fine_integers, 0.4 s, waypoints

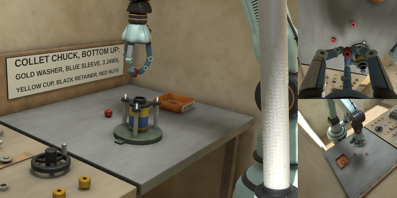R 443 12 170, 1 0 -100, -97 25 -1, 19, tips 0 -17 146, 15 9 146, -15 9 147. Base. Camera -313 936 434, 57 -77 -29, -79 -61 6
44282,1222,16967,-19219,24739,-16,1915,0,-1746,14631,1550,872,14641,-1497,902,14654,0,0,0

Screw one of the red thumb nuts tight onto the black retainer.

33694,5083,17053,-21413,22928,112,432,0,-750,14163,145,146,13896,-186,69,13919,-7,5,-1
